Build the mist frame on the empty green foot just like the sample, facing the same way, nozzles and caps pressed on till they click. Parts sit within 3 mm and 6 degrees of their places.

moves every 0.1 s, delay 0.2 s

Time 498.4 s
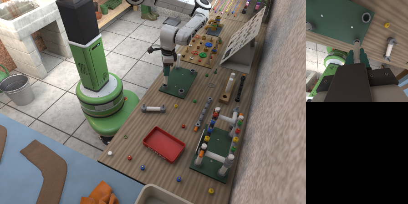C548 R519681465500600500508500400020e566623533

R500514500
R500514500
R500512500e499503501
R500508500
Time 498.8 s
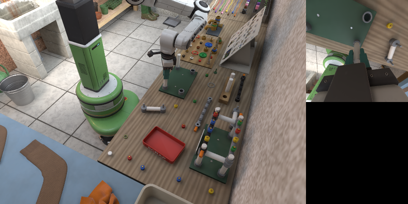C548 R519687465500600500508500400020e565626534

hold
hold
R500501500500500500519
hold
hold
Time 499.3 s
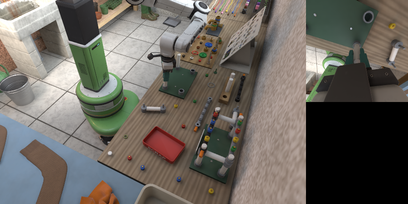C548 R519690465499600500508500400020e565627534

hold
hold
hold
R499496500
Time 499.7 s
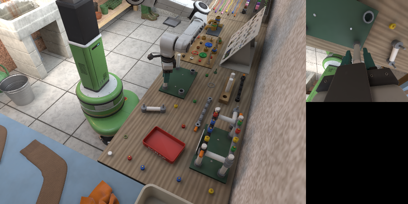C548 R519690465499600500508500400039e565627534

R499490500
R501480500
R503469500
R510462499500499500500e507477502
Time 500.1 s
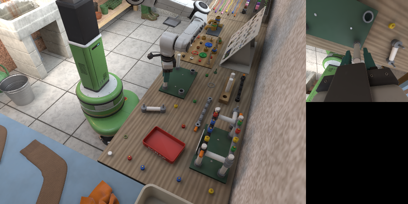C548 R519688465499600500508500400039e565627534

R522461497500496500500e507473507
R536469496500494500500
R545484495500492500500
R551496495500491500500
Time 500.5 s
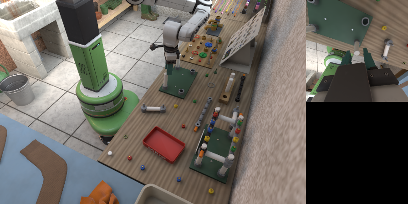C548 R524674465500600500510500401039e567618535

R553502494500491500500e499496514
R553505494500491500500e499497508
R552505495500491499500e500496506
R552505495500491499500
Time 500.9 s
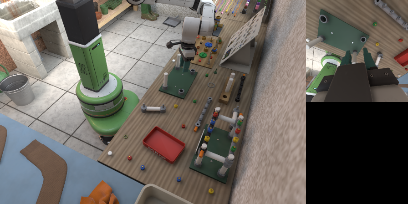C548 R545670463499600500523500403039e567614542

R553505494500491499500
R553505494500491499500
R552505494500491499500e502497490
R552506494500491500500e502497488
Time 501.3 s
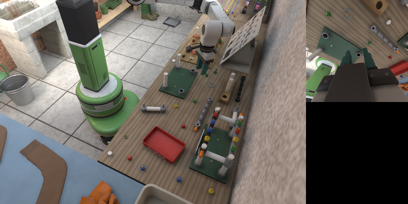C548 R567672460499600500535501406039e567614543

R552505494500491499500e502498484
R550505495500491499500e502499482
R545504494500492499500e502497480
R536504495500494499500
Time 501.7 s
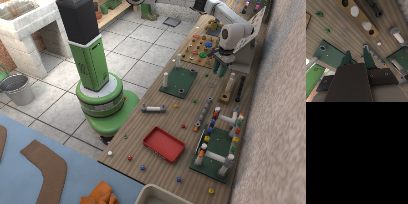C548 R590675458499600500548501412039e568613537

R524502497499496499500
R512501498
R505500499500499499500
hold
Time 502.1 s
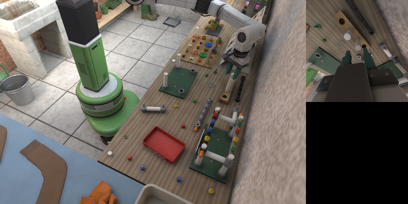C548 R606676457499600500556500417039e569612530

hold
R500499500
hold
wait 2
R499504500
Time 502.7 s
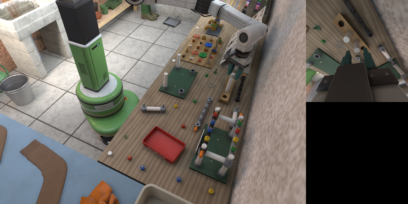C548 R607676456500600500556500417039e569612529

R499510500
R499517500
R499521500
R499523500
R499522500
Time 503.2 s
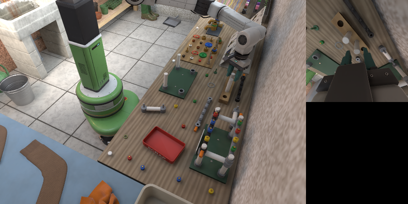C548 R607680456500600500556500417039e568615529

R499518500
R500512500
R500506500
R500502500
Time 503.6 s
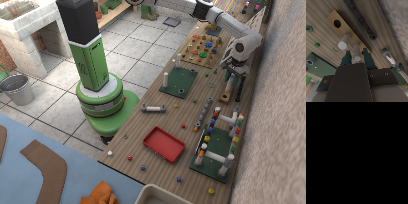C548 R607689456500600500556500417039e567620528

R500500500
hold
hold
R500499500500500500494
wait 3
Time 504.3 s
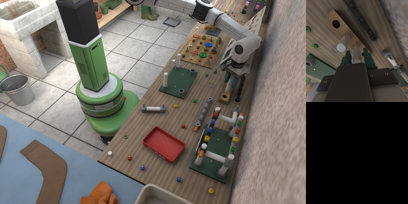C548 R607691456500600500556500417039e567621528

R500500500500500500494
hold
R499500500500500500494
hold
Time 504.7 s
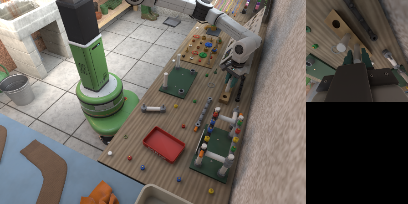C548 R607691456500600500556500417027e567621528

R500499500500500500494
hold
R500499500500500500494
hold
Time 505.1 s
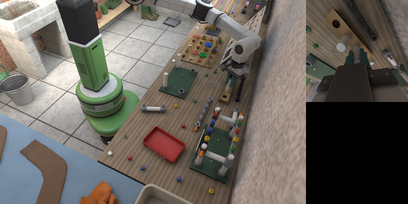C548 R607691456500600500556500417020e567621528

R500497500e501495501
R500491500
R499480500
R499470500
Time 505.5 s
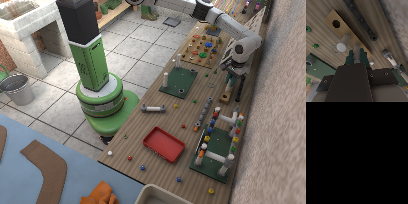C548 R607690456500600500556500417020e567620528

R494461500500501500500
R482457500500502500500e504478511
R469465499500504500500e503481513
R456481499500505501500
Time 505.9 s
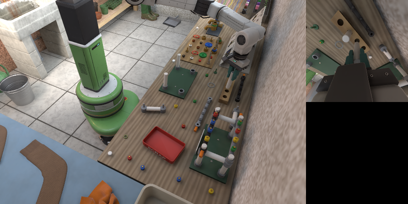C548 R605677456500600500556500417020e568615530

R448497499500506501500
R445505499500506501500
R445510498501506501500e498508505
R445511499501506501500e498508502
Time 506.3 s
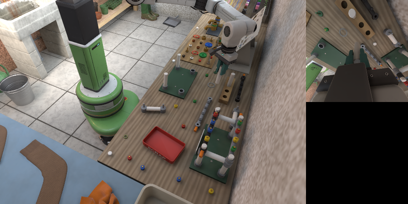C548 R586670456501600500549499413020e569611536

R445510499500507500500e498510500
R446511499500507500500e499509497
R448510498500506501500
R452508498500505501500
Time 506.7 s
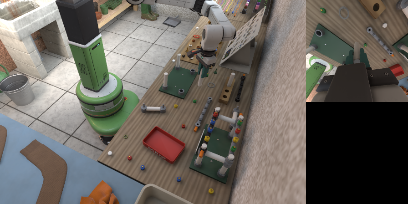C548 R563675455501600500541500409020e568615538

R462507499500504500500
R475505499500503500500
R487502500
R494501500
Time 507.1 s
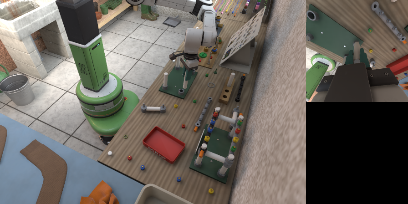C548 R544678454500600500534500406020e567619534

hold
R499500500
hold
hold
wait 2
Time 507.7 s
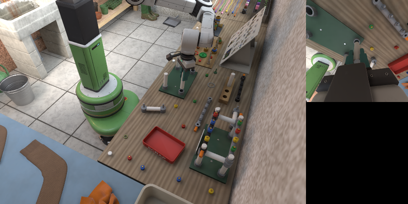C548 R542679454500600500533500406020e567620533

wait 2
R500505500
R500510501
R500512501
R500511500e499503501
R500512500e499503500
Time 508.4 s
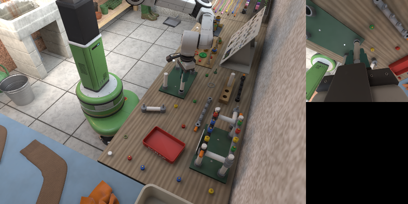C548 R542682454500600500533500406020e567621533

R500514500e498506501
R500514500e498508501
R500512500e498506501
R500508500
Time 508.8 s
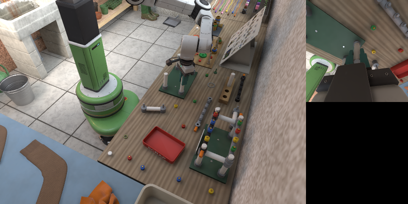C548 R542687454500600500533500406020e566623533

hold
hold
R500501500500501501519
hold
R499501500500500500500
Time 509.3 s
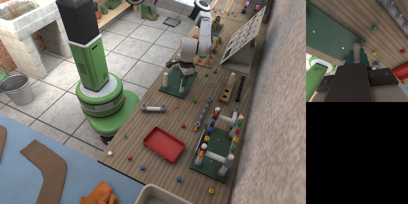C548 R542690454500600500533500406020e565625533

hold
hold
R500500500
hold
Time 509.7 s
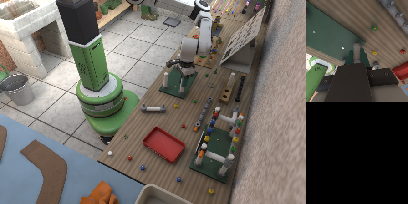C548 R542690454500600500533500406025e565625533

hold
R500498500
R500493500
R500485500
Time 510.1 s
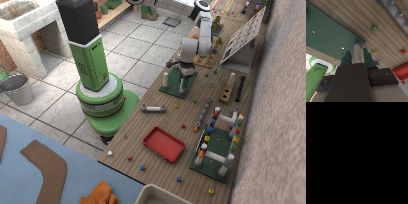C548 R542690454500600500533500406039e565625533

R502472500
R507461501e506479502
R521460504e506474508
R535466507e504477513
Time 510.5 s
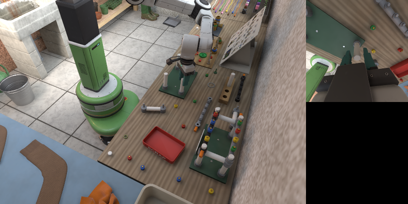C548 R542684454500600500533500406039e566622533

R546481509e502483518
R552495509
R555504510
R556506510
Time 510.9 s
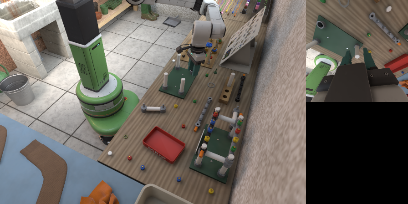C548 R556670457500600500533500406039e568613539

R555507510
R555507510e500497502
R555507510e501495498
R555506510
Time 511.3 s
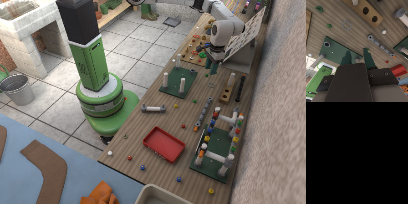C548 R579672461499600500533501406039e567613543

R551506509
R545505508
R533504505
R520503503
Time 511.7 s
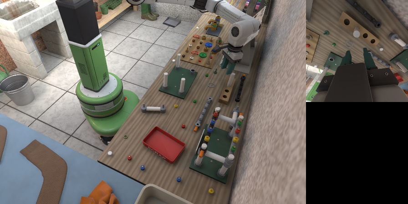C548 R602675466499600500533501406039e568612540

R509501501
hold
hold
R500500500
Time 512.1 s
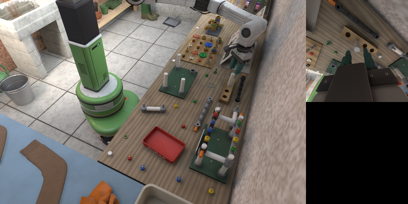C548 R612676468499600500533500406039e568612537

hold
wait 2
R499504500
R499510500
R499517500
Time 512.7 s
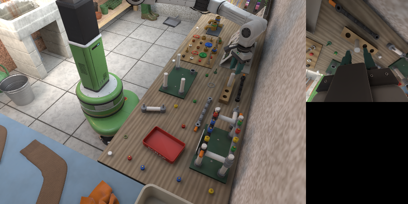C548 R613676468500600500533500406039e568612537

R499521500e498508499
R499523500e498509498
R500522500e498510497
R500518499
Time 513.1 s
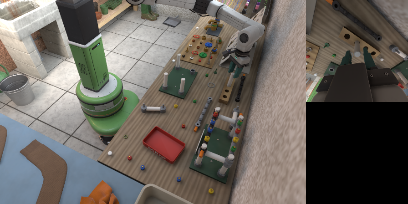C548 R612685468500600500533500406039e568616536

R500512500
R499505500
R499502500
hold
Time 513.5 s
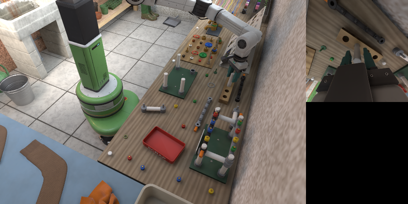C548 R612691468499600500533500406039e567619535

hold
hold
R500499500500500500494
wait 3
R500500500500500500494
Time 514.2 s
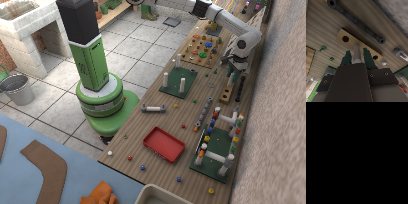C548 R612691468500600500533500406038e567619535

hold
R500500500500500500494
hold
R499500500500500500494
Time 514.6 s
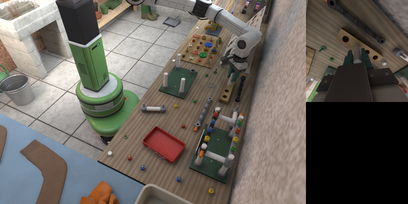C548 R612691468500600500533500406027e567619535

hold
R500500500500500500494
hold
R500497500
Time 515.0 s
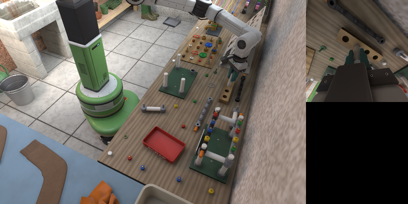C548 R612691468500600500533500406020e567619535

R499491500
R500482500
R500473500
R496465503
R490459507e502477517
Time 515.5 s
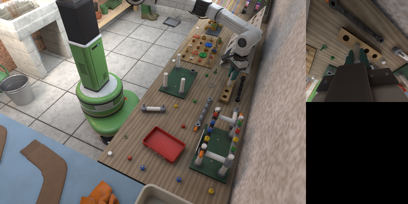C548 R612688468500600500533500406020e567618536

R480463514
R468476521
R461492526
R458503528e488505541
